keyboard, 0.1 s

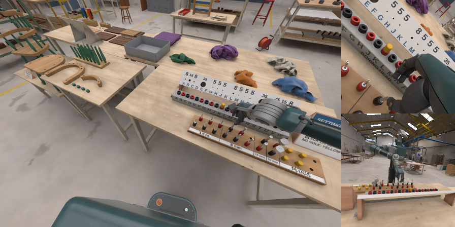R 329 498 349, 0 100 2, 26 -2 97, 37, tips 15 20 124, 24 73 125, 7 73 126, -10 41 66, -21 40 59. Base. Camera 612, 0 79 61, 100 0 0

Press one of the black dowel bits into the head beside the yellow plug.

> d1 f2 s3 q1 little 0 -1 2
